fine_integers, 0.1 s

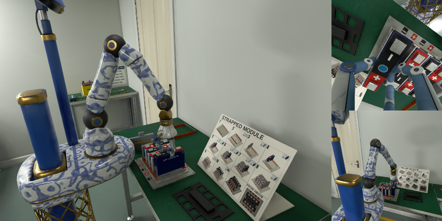R 348 -161 130, 0 -4 -100, 0 100 -4, 30, tips 0 -34 146, 8 16 141, -7 16 140. Base. Camera -28 -965 665, 40 85 -34, 90 -44 -6
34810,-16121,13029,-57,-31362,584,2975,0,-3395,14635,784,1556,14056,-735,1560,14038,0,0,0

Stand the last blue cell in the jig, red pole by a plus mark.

35010,-15632,12706,-53,-31272,314,1514,0,-130,13209,-519,-314,12853,575,-315,12789,-1,18,1
